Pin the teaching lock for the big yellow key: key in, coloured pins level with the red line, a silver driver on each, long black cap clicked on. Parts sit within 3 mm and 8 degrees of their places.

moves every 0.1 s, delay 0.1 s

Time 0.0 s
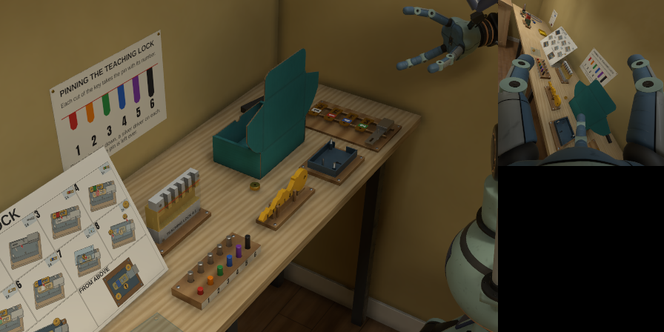C535 R593679618406507468467490594142t500418647i571541647m429541647e633616578

hold
B505499500
B516498500
B532497500
B545495500
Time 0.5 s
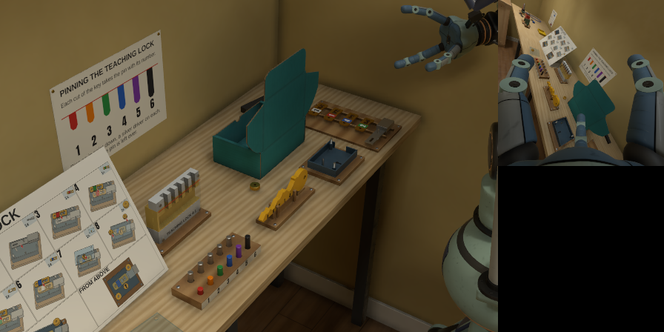C535 R590679620405507468468490594142t500418647i571541647m429541647e630616580

B553494500
B555493500
B552494500
B542495500
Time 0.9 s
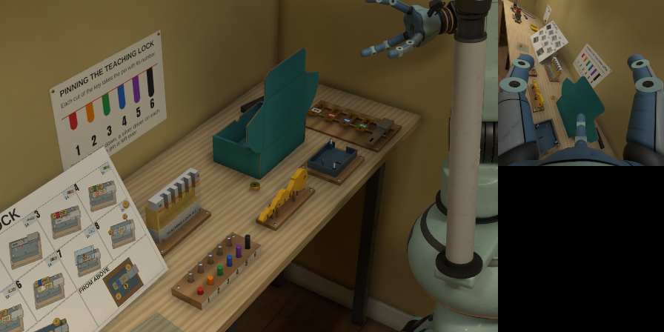C535 R570679638405507468467490594142t500418647i571541647m429541647e610616598

B529497500
B513499500
hold
hold
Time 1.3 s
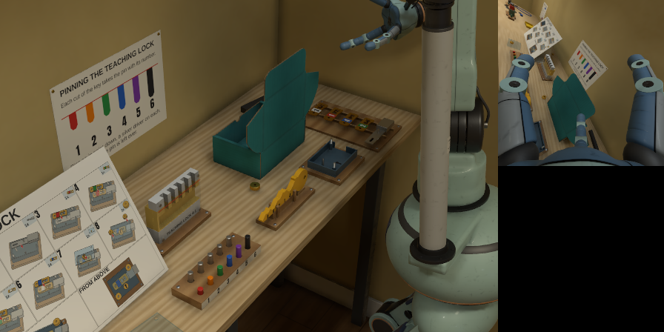C535 R563679644406507468467490594142t500418647i571541647m429541647e604616604

hold
hold
hold
hold
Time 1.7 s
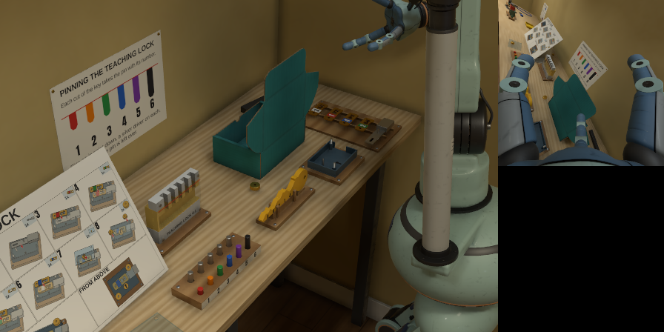C535 R565679643406507468467490594142t500418647i571541647m429541647e605616603

hold
R498504500t500509500i492495500m508495500
R496508500501500499500t500512500i490494500m510494500
R494512500502501498500t500511500i490495500m510495500
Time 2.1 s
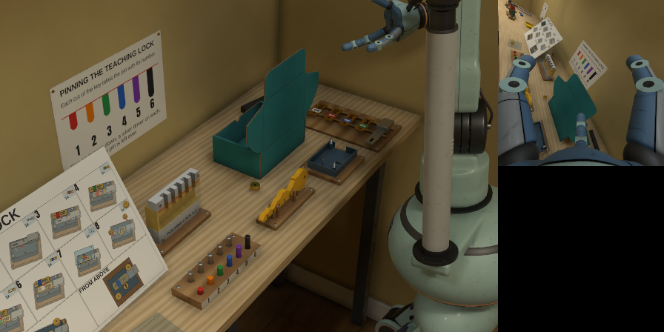C535 R564680643406507468467490594138t500423647i567538647m433538647e605616604

R493516499503501497500t500508499i491495499m509495499
R491520499504501496500t500506500i491495500m509495500
R489523500505501495500t500505500i491494500m509494500
R487526500506501494500t500506500i490494500m510494500
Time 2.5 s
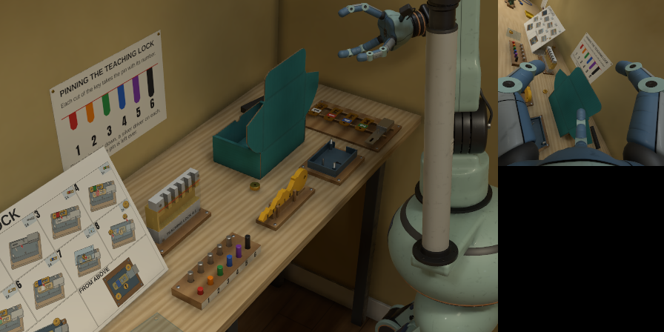C535 R560690643406515470468486594110t500435647i554531647m446531647e604616606

R486528500507501492500t500507500i490494500m510494500
R486528500507500491500t500508500i490495500m510495500
R486528499508500491500t500508500i490494500m510494500
R486528499509500491500t500508500i490494500m510494500
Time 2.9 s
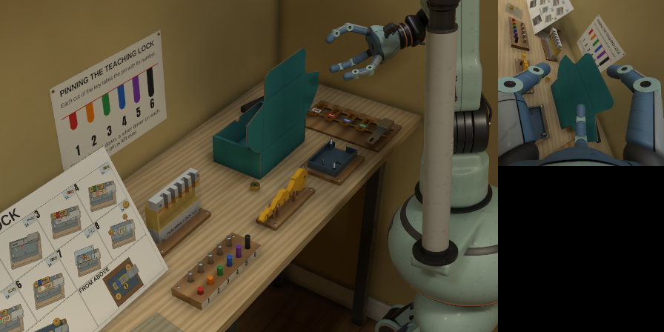C535 R554702643408529473466480592087t500443647i542524647m458524647e603617607

R486528499509499490500t500508500i490494500m510494500
R486528500509498489500t500509500i491495500m509495500
R486528500509498488500t500511500i495497500m505497500
R486528499509497488500t500512500i496498500m504498500
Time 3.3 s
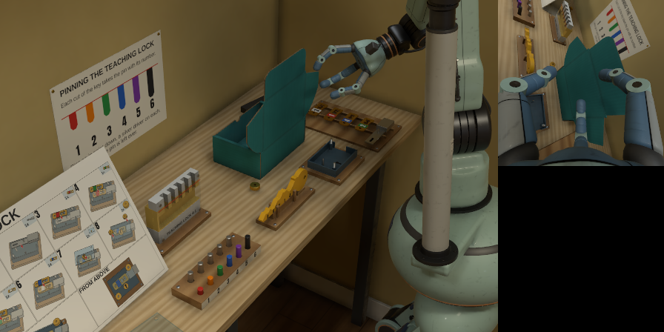C535 R548715643415546475460473588064t500454647i532518647m468518647e600617607

R486528499509497489500t500505500
R486528500510496489500t500506499i489494497m511494497
R486528500510496488500t500504500i499500500m501500500
R486528500509496489500t500509498i491495497m509495497
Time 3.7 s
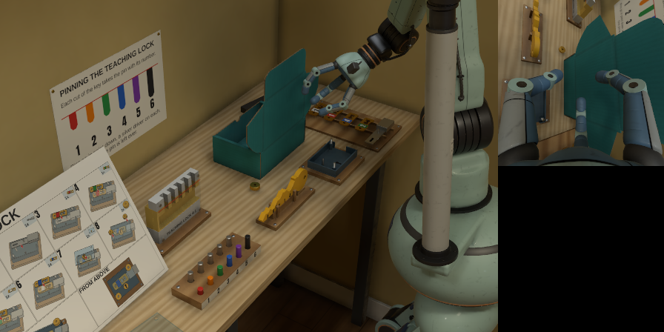C535 R542727643424561478451469581050t500462646i527515646m473515646e598618608

R487529500509495489500t500502500i505503501m495503501
R489530501508495489500
R489529502507495490500t500498501
R490529502507495492500
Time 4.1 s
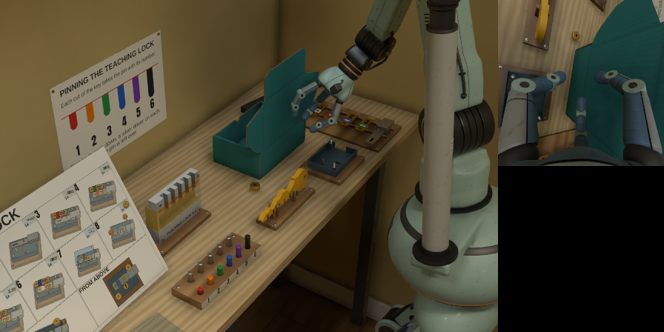C535 R537740643437575481440468573051t500465646i529517646m471517646e593619612

R491529502506495493500
R493527503504497495500
R494525504
R496521503
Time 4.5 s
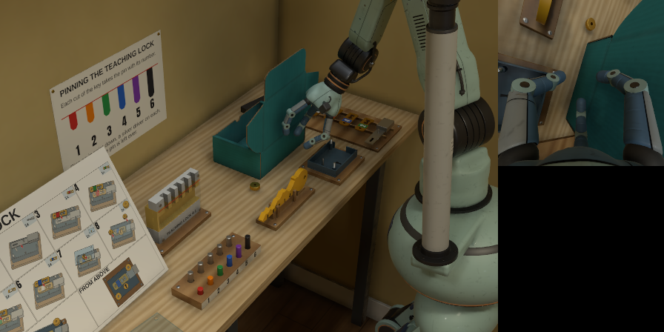C535 R534753645445582483433469567054t500465647i530518647m470518647e586624619

R497516502
R498511501
R498508501
R496504503
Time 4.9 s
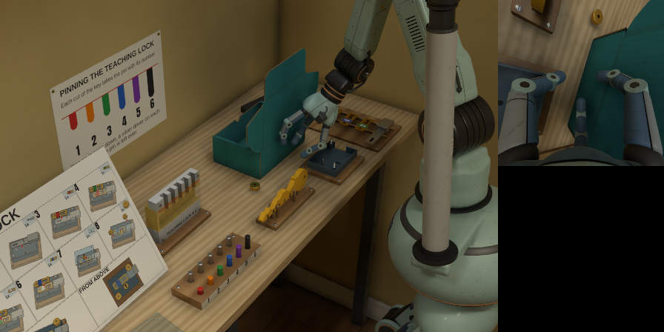C535 R532760646445582483433469567054t500465647i530518647m470518647e581629626

R493501505
R491500506501501501500
R489500507501502502500
R485500510502502503500
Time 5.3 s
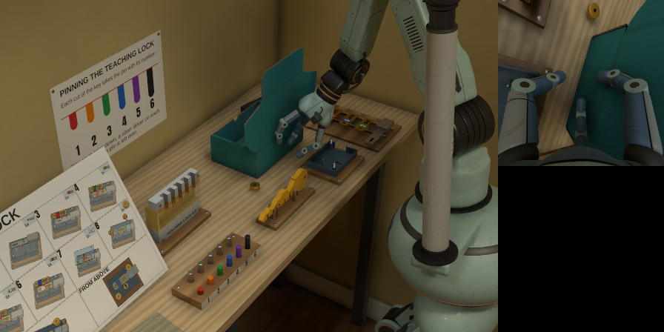C535 R528760648443581485434467568054t500465647i530518647m470518647e580630627

R481501512503502504500
R479502514503503504500
R477501515503503504500
R477501515503503505500
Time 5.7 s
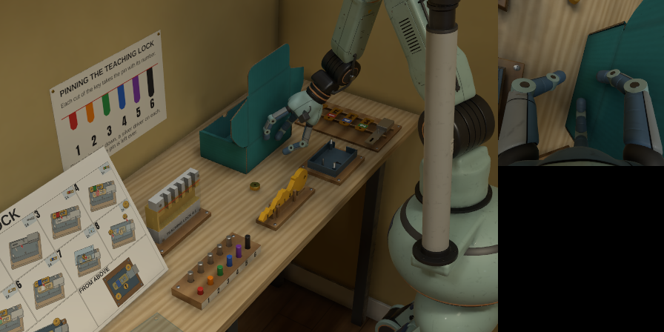C535 R519760655439578490439461569054t500465647i530517647m470517647e576633629

R478501514503503505500
R480501513503503504500
R483501511503503504500
R487500509
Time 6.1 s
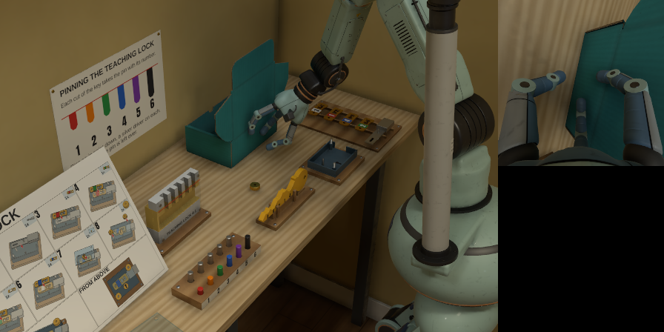C535 R511761660434575495444455569054t500465647i530517647m470518647e573636631

R491500506501501502500
R495500503
hold
hold
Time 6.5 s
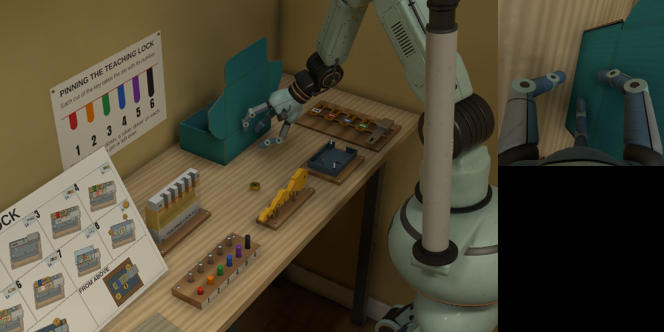C535 R508761662432573497446452569054t500465647i530517647m470518647e571637632

hold
R506496495
R514491490
R521485483497498500500
R526481477493495500500
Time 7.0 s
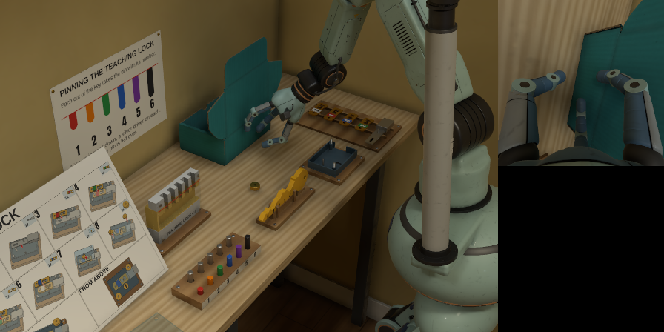C535 R510759660432573497446452569054t500465647i530518647m470518647e573635630

R529479472489491500500
R531478469485488499500
R531478466482487497500
R530480464480486495500
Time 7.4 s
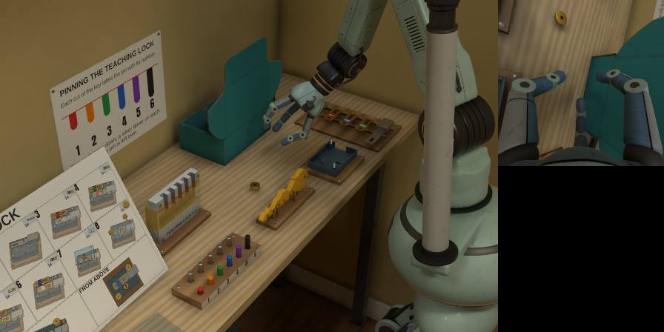C535 R523750648433572479438463569054t500465647i530518647m470518647e582628625

R528487462479486493500
R525496461480486492500
R516510465484489492500
R507522473489492493500
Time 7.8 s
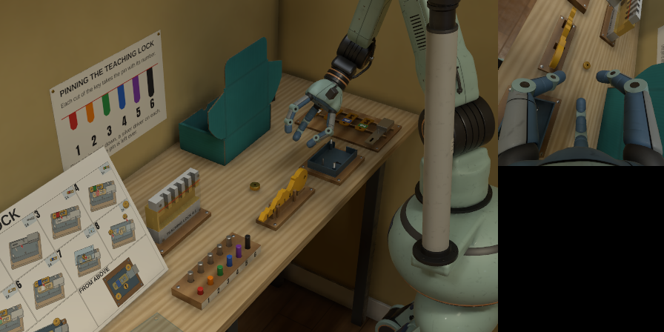C535 R535744630447566447423488562054t500465647i530518647m470518647e585627625

R502523482494495496500
R499517491
R499509496
hold
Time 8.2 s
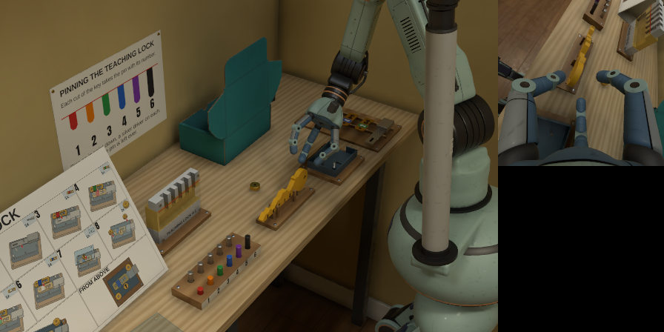C535 R537752622455563437418499557054t500465647i530518647m470518647e579633631

hold
hold
hold
R497505495499500499500t500510500i491495500m509495500
R494510490t500507498i491495497m509495497
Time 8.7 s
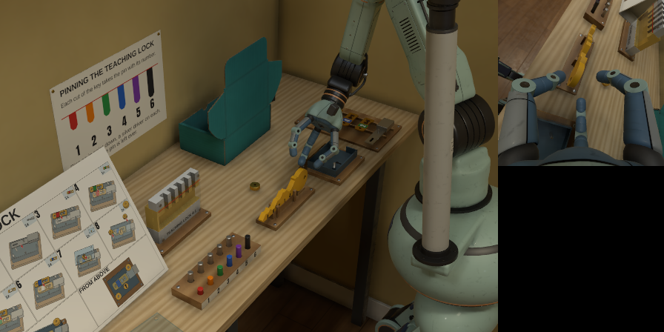C535 R537754620456563436418500557051t500467647i529517647m471517647e578634632

R491514485t500504500i497498500m503498500
R490516483t500504500i496498500m504498500
R491514486t500508498i491494497m509494497
R494510490t500503501i498498501m502498501
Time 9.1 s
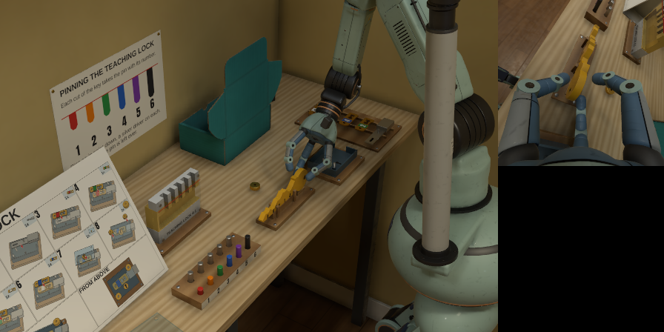C535 R533760614456563436418501557034t500475646i522513646m478513646e572638633

R497505495t500503501i497498501m503498501
R499502498t500501501i500500502m500500502
Rt500504501i497499501m503499501
Rt500505500i496498500m504498500
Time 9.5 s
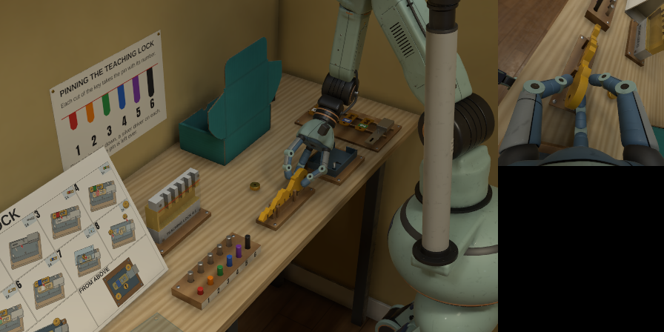C535 R532761613456563436418501557028t500478647i519511647m481511647e571639634

Rt500505500i496498500m505498500
Rt500506500i495497500m505497500
Rt500505500i495497500m505497500
Rt500501500i495497500m505497500
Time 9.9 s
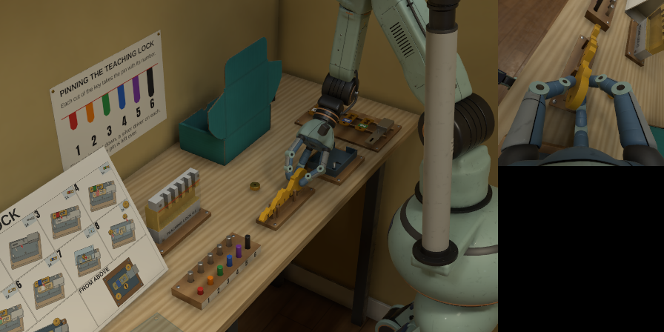C535 R532761613456563436418501557018t500483647i515509647m485509647e571639633

R499500500t500500499i497498499m505496499
Ri500499499m506496499
Rm505496499
Rm505496499
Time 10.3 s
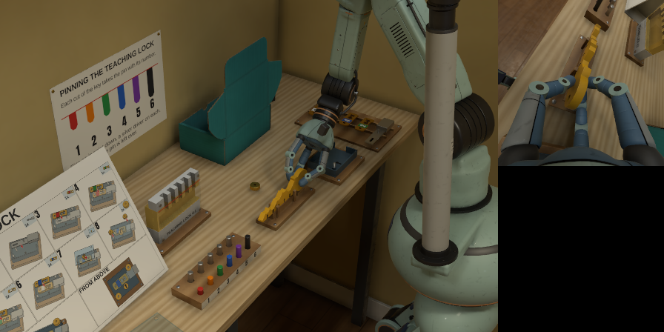C535 R531761613456563436418501557014t500481647i512508647m490507647e571639633

Rm505496499
Rt500509497i492495496m508494495
R500499500t500519490i479488487m519487485
R500491500t500528483i470483476m528481473
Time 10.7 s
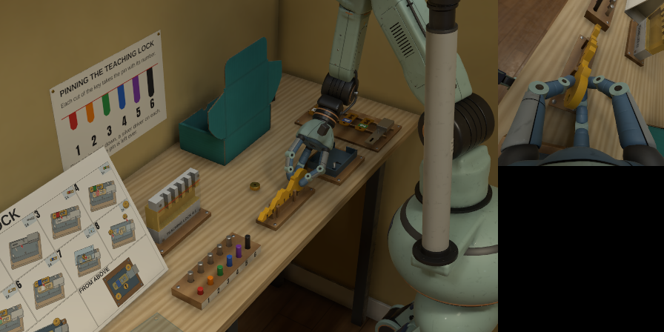C535 R531761613456563436418501557007t500483647i508506644m496506646e571639633

R500482500t500528482i474483478m526480474
R498471502t500528483i474484477
R493466504500499501500t500527484m527481474
R481474511
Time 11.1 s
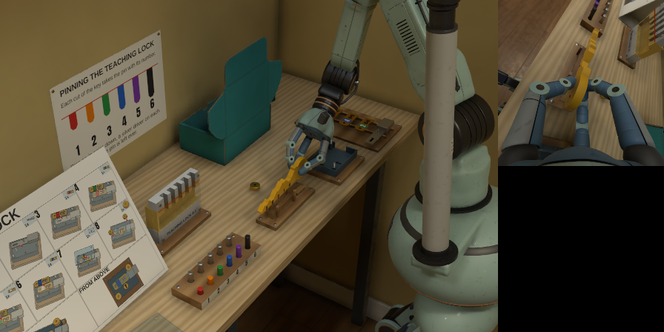C535 R530750613456563436418500557005t500484646i507505644m497506645e576631626

R468486519499500502500
R462495524
R461499524499501502500
R462504523499501503500
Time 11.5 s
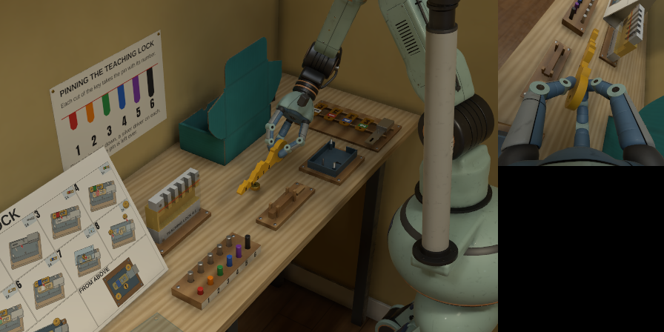C535 R515746623455562435418499557005t500484646i507505644m497506645e571634628

R463510522
R467517520
R473521516500501502500
R481518512
